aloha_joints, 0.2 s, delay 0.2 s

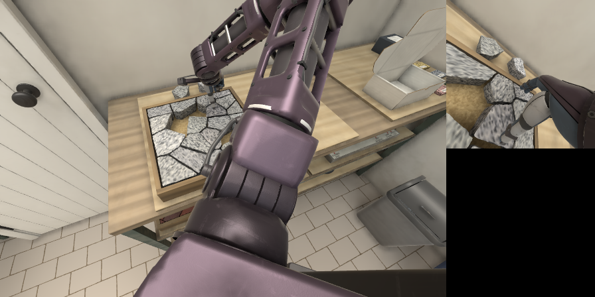R joints 17 123 -53 117 62 -53 98, 264 -559 107, -14 -3 -99, 33 -94 -2, 81, tips 13 -11 103, 20 89 104, 5 90 105, -9 34 54, -18 33 50. Torso joints 655. Base. Head -72 54. Camera 72 -73 506, 18 -56 -81, -95 -30 0
[0.291, 2.145, -0.933, 2.035, 1.086, -0.927, 1.702, 1.00, 0.013, -0.011, 0.103, 0.020, 0.089, 0.104, 0.005, 0.090, 0.105, -0.009, 0.034, 0.054, -0.018, 0.033, 0.050, 0.655, 0.000, 0.000, 0.000, -1.261, 0.941]

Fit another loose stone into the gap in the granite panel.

[0.259, 1.996, -0.871, 1.613, 1.276, -0.719, 1.248, 1.00, 0.013, -0.011, 0.103, 0.020, 0.089, 0.105, 0.005, 0.090, 0.106, -0.009, 0.034, 0.055, -0.017, 0.033, 0.049, 0.655, 0.000, 0.000, 0.000, -1.260, 0.941]
